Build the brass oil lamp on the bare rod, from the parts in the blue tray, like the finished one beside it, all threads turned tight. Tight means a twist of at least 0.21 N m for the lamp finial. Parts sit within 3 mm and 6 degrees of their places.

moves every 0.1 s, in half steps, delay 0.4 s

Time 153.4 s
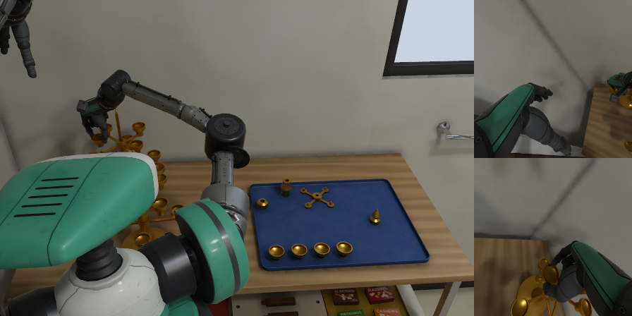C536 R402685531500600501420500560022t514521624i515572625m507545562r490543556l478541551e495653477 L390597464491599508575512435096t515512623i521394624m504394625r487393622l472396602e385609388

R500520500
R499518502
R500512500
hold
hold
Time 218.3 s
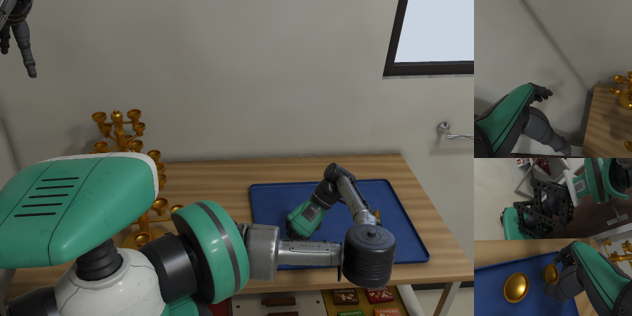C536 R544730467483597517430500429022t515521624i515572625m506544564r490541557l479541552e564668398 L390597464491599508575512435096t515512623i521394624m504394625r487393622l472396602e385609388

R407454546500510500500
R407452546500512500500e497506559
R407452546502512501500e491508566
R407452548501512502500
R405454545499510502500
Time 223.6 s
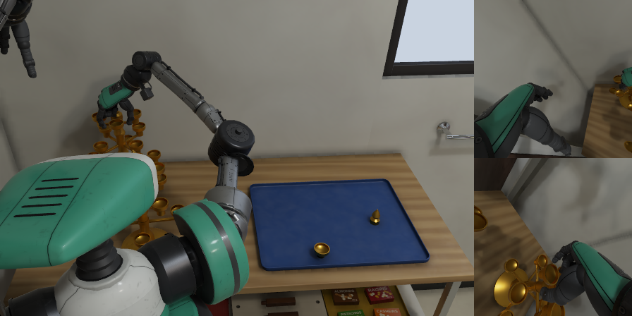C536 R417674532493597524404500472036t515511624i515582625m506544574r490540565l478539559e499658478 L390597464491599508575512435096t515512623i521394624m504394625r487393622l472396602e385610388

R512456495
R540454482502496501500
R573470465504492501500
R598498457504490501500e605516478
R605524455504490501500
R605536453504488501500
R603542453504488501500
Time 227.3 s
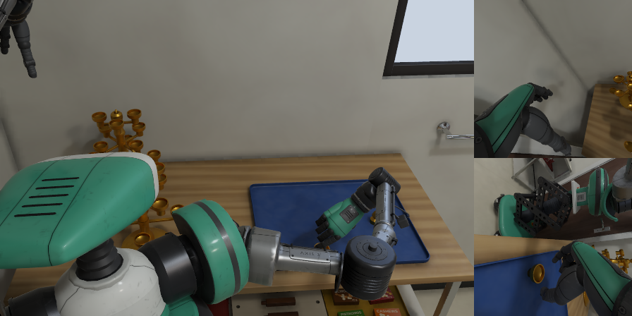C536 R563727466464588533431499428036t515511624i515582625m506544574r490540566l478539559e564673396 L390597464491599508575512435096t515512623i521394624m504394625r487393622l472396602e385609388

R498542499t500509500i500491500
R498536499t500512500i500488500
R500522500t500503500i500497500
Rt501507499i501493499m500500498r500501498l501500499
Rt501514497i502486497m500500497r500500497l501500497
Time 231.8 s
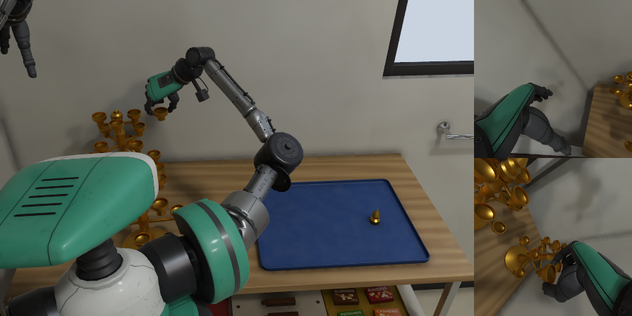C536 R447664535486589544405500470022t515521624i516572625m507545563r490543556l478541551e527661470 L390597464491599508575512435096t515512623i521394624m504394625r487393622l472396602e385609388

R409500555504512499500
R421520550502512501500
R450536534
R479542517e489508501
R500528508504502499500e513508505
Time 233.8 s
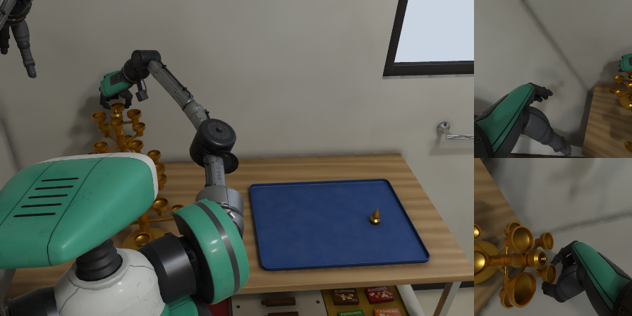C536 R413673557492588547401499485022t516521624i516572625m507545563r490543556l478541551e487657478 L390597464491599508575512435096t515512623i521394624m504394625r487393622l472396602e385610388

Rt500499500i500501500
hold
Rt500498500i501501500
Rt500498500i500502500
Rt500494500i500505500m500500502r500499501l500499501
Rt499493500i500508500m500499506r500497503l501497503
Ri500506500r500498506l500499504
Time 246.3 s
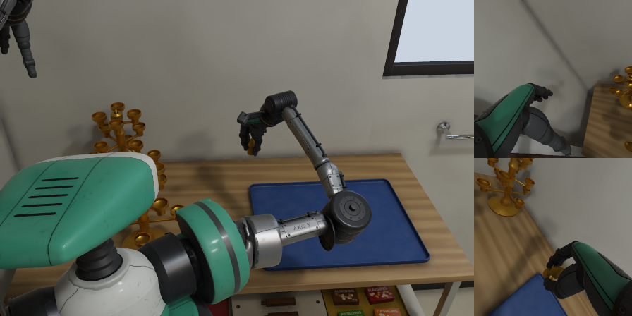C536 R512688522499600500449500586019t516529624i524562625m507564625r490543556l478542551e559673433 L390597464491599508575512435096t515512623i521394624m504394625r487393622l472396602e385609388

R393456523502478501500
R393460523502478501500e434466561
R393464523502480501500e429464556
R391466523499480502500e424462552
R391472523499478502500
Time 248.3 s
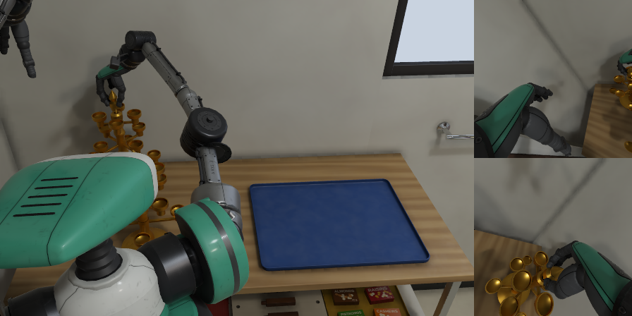C536 R414663544498600499407499537019t516529624i524562625m507564625r490543556l478542551e482648476 L390597464491599508575512435096t515512623i521394624m504394625r487393622l472396602e385609388

R502510501t501519494i499492497
R500510500
R498510499
hold
R500502500
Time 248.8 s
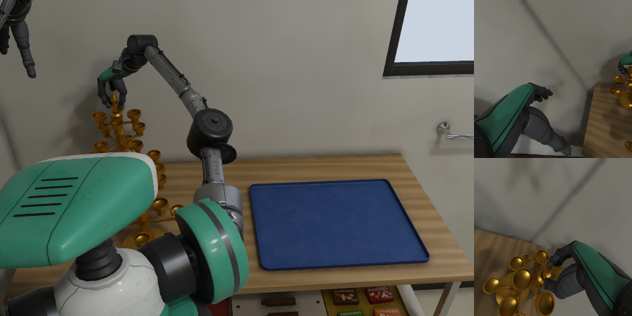C536 R415665545497600501407497537019t516529624i524562625m507564625r490543556l478542551e486649476 L389597464491599508575512435096t515512623i521394624m504394625r487393622l472396602e385609388

hold
hold
R502500501499526498500t501518494i499493498
R504500501497554495500
R504500499499570496500t500517495m499490496
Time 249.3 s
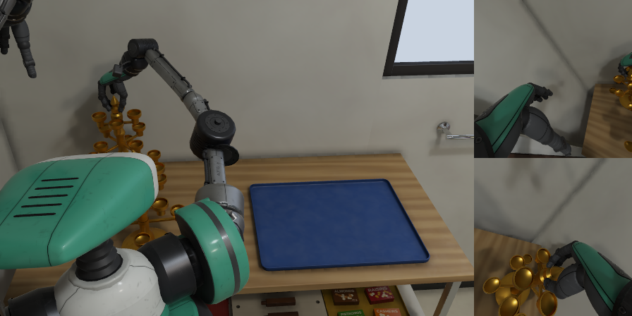C536 R415668545497600502407497537019t516529624i524562625m507564625r490543556l478542551e487650477 L390597464491599508575512435096t515512623i521394624m504394625r487393622l472396602e385609388

R502500499501574498500
R502500499500578500500e506472491
R502500499498580499500
R502500499498582499500
R501500498500584500500t501515496
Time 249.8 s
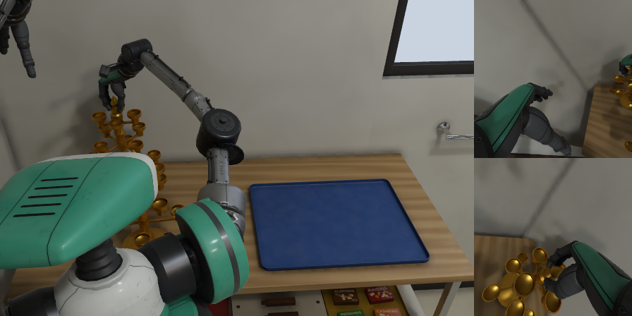C536 R415668545499600501422499563019t516529624i525562625m507564625r490543556l478542551e492649476 L389597464491599508575512435096t515512623i521394624m504394625r487393622l472396602e385609388

R501500496501582498500
R501500496499578498500
R501500496498572499500e424486482
R501500496500562500500t500512497i499495499m499492497
R501500496501530498500t500504499i500498500m500497499
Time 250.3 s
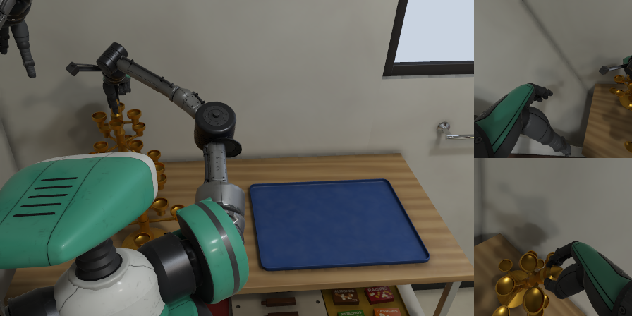C536 R415668545499600501483499598019t515529624i525562625m507565625r490543556l478542551e488643474 L389597464491599508575512435096t515512623i521394624m504394625r487393622l472396602e385609388

R501502496499490498500t500499500i500501500m500501500
R503502497496440499500m500501500
R505502497496402499500t500498500i500502500m500502500
R505502497498384499500t499498500i500501500m500502500e596520519
R502500499500382500500t499500500i498498500m500497500r500497510l501497509
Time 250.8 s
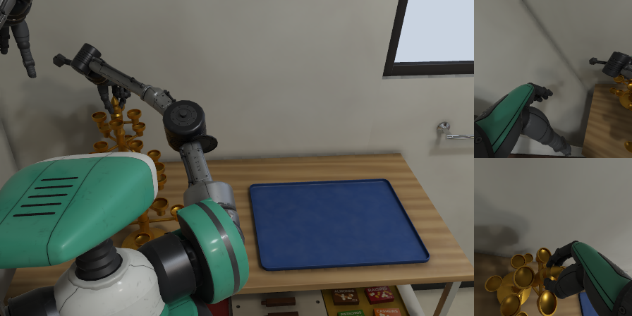C536 R415668545500600502536499593020t516529624i525563626m506565625r490543556l478542551e472641471 L389597464491599508575512435096t515512623i521394624m504394625r487393622l472396602e385609388

R501498498499384502500t499505499i498495499m500497499
R500498500499388502500t500512498i498492498m500494498r500499505l500499505
R498498499499416502500t501516496i498489497m500493497r500501498l500501498
R499498498499452502500t501515496i498489497r500500497l501500497
R499498498499510502500t501516495i499489497m499493498r500500497l501501498
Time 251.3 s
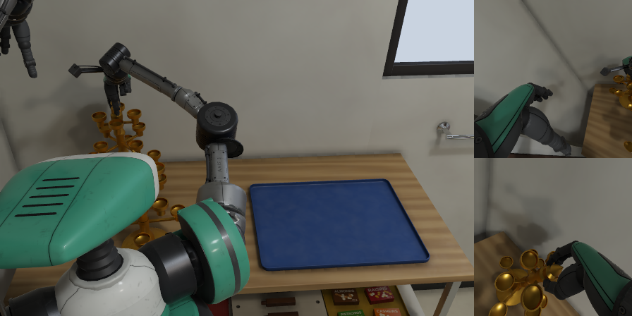C536 R416668545501600500460500592026t516526624i525567626m506567625r490542558l479541553e491645475 L390597464491599508575512435096t515512623i521394624m504394625r487393622l472396602e385610388

R499498496500560500500t501511497i499491498m499496499r500500497l501501498e520478493
R499498496500592500500m500495499l500500498
R499498498500606500500t504513496i499491497m500494497r500500497l500500498
R497498497502612501500t504515496i499489497m500492497l500500498
R497498497502612501500i498489497r500501498l500501498
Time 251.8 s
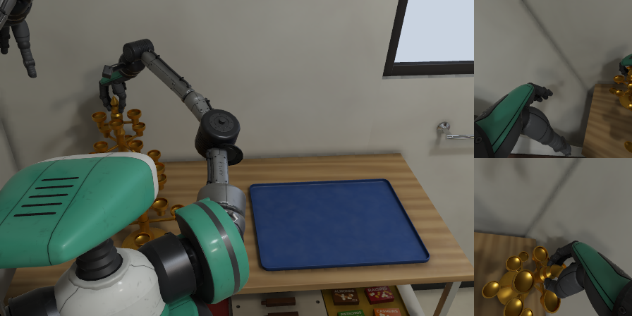C536 R415668545500600500418500558020t514530624i524565626m506564625r490540562l479540556e491650477 L390597464491599508575512435096t515512623i521394624m504394625r487393622l472396602e385610388

R497498497502606501500t504516495l500501498e410476481
R497498497501596498500t505516495r499501499
R499496498501564498500
R499498498r499501499l500501499
hold
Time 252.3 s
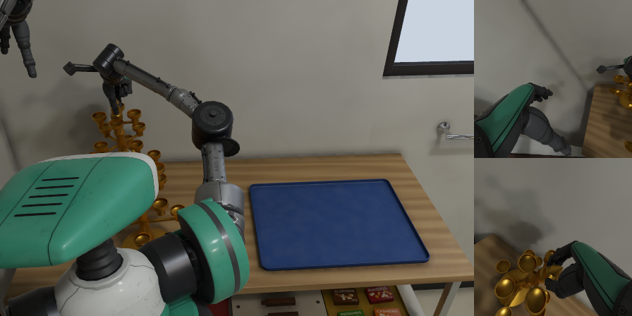C536 R415668545500600500495500600020t513530624i524565626m506565625r490541558l479540553e485643474 L390597464491599508575512435096t515512623i521394624m504394625r487393622l472396602e385609388

hold
R497496497500490500500t503512497i499491498m500495498
R497496495498472499500t501505499i500497499m500498499
R497496495498436499500t499500500i500500499m500501500
R499498496498404501500t499498500i500501500m500501500e596506519
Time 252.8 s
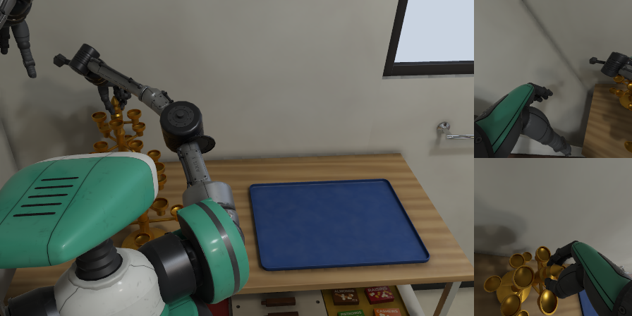C536 R415668544500600500540500592020t514530624i524565626m506565625r490542556l478542551e471641471 L390597464491599508575512435096t515512623i521394624m504394625r487393622l472396602e385609388

R499498496499386502500t500498500i499501500m500501500
R501498496499384502500t501502500i499496499m500498500r501498510l501497509
R501498498499384502500t502509498i499493498m500495498r501498508l501497508
R500498500499390502500t502515496i499490497m500491497r500500503l501499503
R500498500501418502500t502516495i499490497m500490496r500500497l501500498
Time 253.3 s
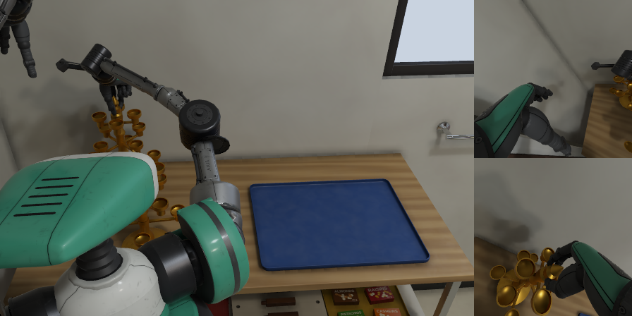C536 R415668544501600499500501600023t514529624i524568626m506567625r490542556l478542551e483642473 L390597464491599508575512435096t515512623i521394624m504394625r487393622l472396602e385609388

R499498498502454501500r500500497
R499498496500510500500m500492497r500500497l500500498e504492499
R497498495500560500500l500500498e519478492 Le502502501
R497498495500594500500r500500497l500500498
R499498496500608500500r500501497l500501498
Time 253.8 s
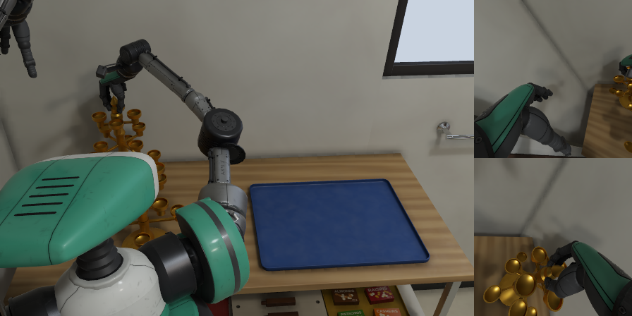C536 R415668544500600500419500559020t515531624i524565625m506566625r490541562l479540556e491649477 L390597465491599508575512435096t515512623i521394624m504394625r487393622l472396602e385609388

R497498497501612498500
R497498497502614499500e426466483
R499496498502608499500r499501499l500501499
R499496498502596499500t503512497i499493499m500492498
Rt501504499i499497499m500497499r500500499
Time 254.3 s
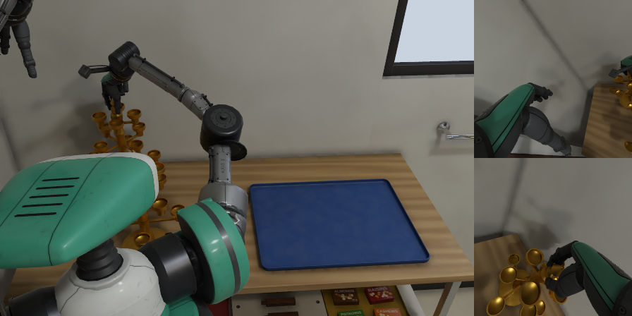C536 R415668544500600499457500590019t513532623i524565625m506567625r490541558l479540553e492645475 L390597464491599508575512435096t515512623i521394624m504394625r487393622l472396602e385610388

R501498496501504498500t499499500i500500499m500500499r501499500l500499501
R505498497500448500500t500498500i500500499m500500499
R504498499500408500500t500498500i500501500m500501500e596508519
R504498499500388500500t500497500i500501500m500502500
R502498499500384500500t501500501i499500500m501500500r499499510l501499507
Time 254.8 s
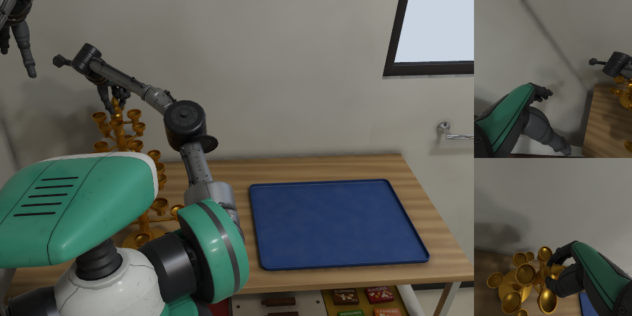C536 R414668544500600500535500594020t514532624i525566626m506568626r490542556l478541552e472641471 L389597464491599508575512435096t515512623i521394624m504394625r487393622l472396602e385609388

R502498501499386502500t502503500i499497500m500497499r499499509e547530510
R501498502499390502500t502510498i499494499m500493498r499500504l501500503
R501498502501414502500t502516495i499492498m500491497r500500497l501500497
R502500501501448502500r500500497l501500497
R502500501500506500500t499516495i499495499m500493498r500500497l500500498
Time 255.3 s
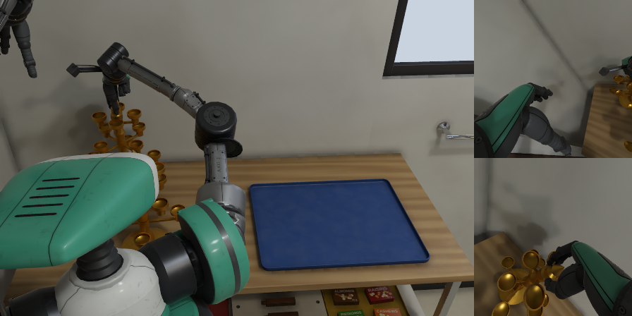C536 R415668544501600499461501592026t514529624i525568625m506571625r491540559l478540554e491645475 L390597464491599508575512435096t515512623i521394624m504394625r487393622l472396602e385610388

R500498500501558498500r500500497l500500498
R500498500501592498500e509470490
R500500500500606500500t499515495r500501497l501501498
R500500500500612500500
R500500500500612500500t499514495m500491497l500501498e427470485
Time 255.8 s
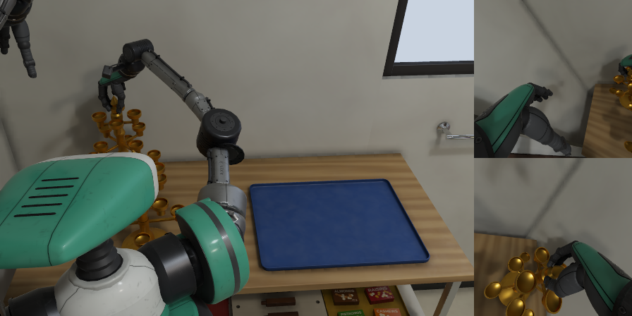C536 R415668544499600500418499557019t517532624i524564625m506567625r490540561l479539556e491649476 L390597464491599508575512435096t515512623i521394624m504394625r487393622l472396602e385610388

R502500501500606500500
R502498499500598500500r500501499l500501499
R502498499501566498500
R503498497501530498500
R505498495t499513496i499494498r499501499l500501499
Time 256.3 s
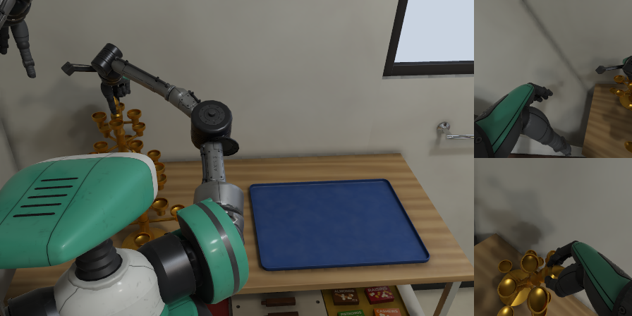C536 R414668544500600500494500600018t516533624i524564625m506569625r490541558l479540553e485642474 L389597464491599508575512435096t515512623i521394624m504394625r487393622l472396602e385610388

hold
Rt499511496i499495498m500492497
R510498494496490501500t499505499i499498500m500497499
R514500493496476501500t499500500i500501500m500501500r501499501l500499501
R516500494496444501500t499499500e578496516
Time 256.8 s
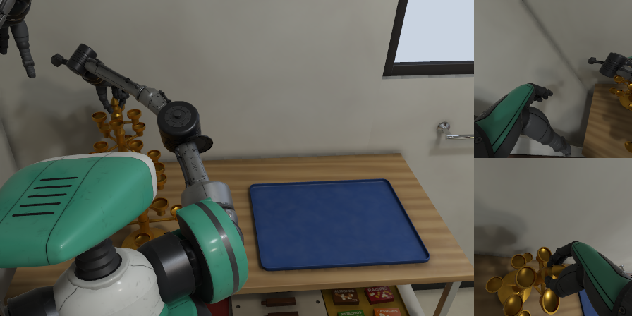C536 R414668544500600501541499591019t516533624i524565625m507569625r490542557l478542551e470641470 L389597465491599508575512435096t515512623i521394624m504394625r487393622l472396602e385610388

R514500495498408501500t498498500i499501500m500502500e602504521
R511500499498388501500t499498500i499501500m500502500e601518518
R506502500498382501500t499500500i499499500m500498500r499499507l501498506e576530516
R500502500498382501500m500495500r499499509l501498508
R498500499499384504500i499497499
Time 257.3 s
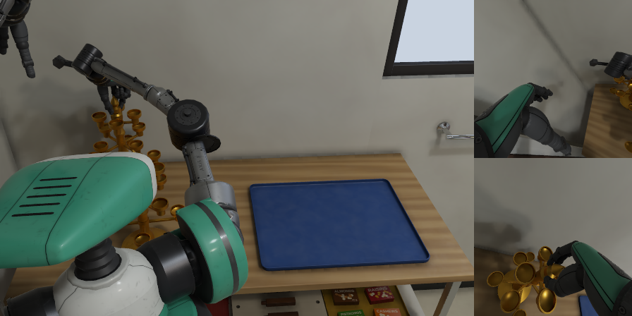C536 R414668544500600500530500595022t517532624i525567625m507570625r490541557l478542551e478640472 L389597464491599508575512435096t515512623i521394624m504394625r487393622l472396602e385610388

R497498497501408504500t500499500m500499500
R499498496501440504500t500505499i499494499m499497499r500501500l500500499
R500498494499496502500t501512497i499491499m499494498r500500497l500500497
R500498494500550500500t501515495i499490498m500492497l501500497e518482494
R500498494500586500500r500500497l501501497
